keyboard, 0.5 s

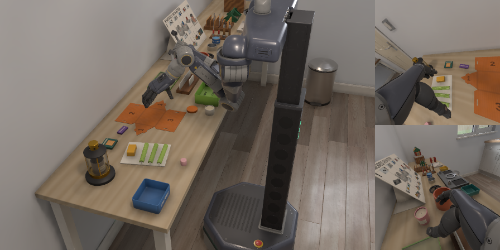R -57 943 2004, -38 71 59, 81 -4 58, 72, tips 15 3 124, 24 90 125, 6 91 125, -10 40 66, -22 39 59. L -156 851 1372, -6 99 14, 94 1 33, 96, tips 15 12 123, 21 -106 124, 4 -106 125, -13 -107 122, -28 -104 102. Base. Camera 1882, -2 59 81, 100 4 0

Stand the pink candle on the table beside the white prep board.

R> a12 f12 w36 i5 e17 j5
